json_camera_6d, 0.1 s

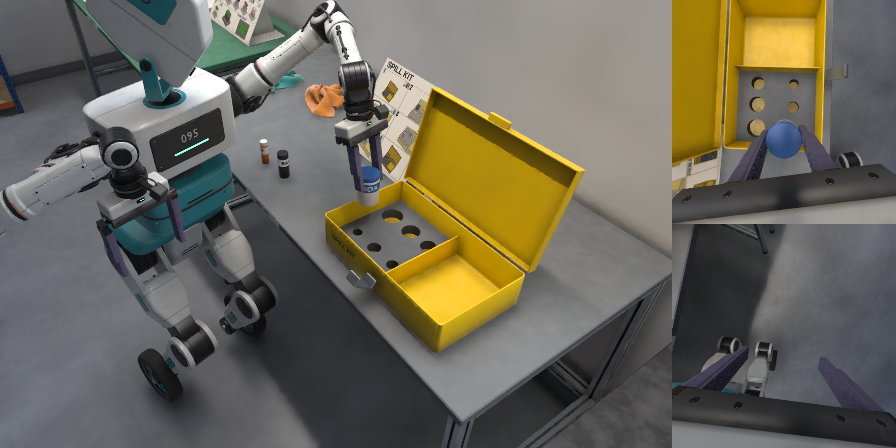R -387 60 1156, 1 76 65, -68 48 -55, 128. L 80 -107 1341, 15 84 52, -72 46 -53, 55. Base. Camera 994, -1 -76 -65
{"right": {"position": [-0.387, 0.060, 1.156], "rotation": [0.733, 0.438, -0.520, -0.680, 0.483, -0.551], "gripper": 0.128}, "left": {"position": [0.080, -0.107, 1.341], "rotation": [0.682, 0.293, -0.670, -0.716, 0.456, -0.529], "gripper": 0.055}, "base": [0.000, 0.000, 0.000]}

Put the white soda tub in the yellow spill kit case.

{"right": {"position": [-0.387, 0.060, 1.156], "rotation": [0.733, 0.439, -0.520, -0.680, 0.483, -0.551], "gripper": 0.128}, "left": {"position": [0.084, -0.108, 1.344], "rotation": [0.682, 0.293, -0.670, -0.715, 0.456, -0.529], "gripper": 0.047}, "base": [0.000, 0.000, 0.000]}
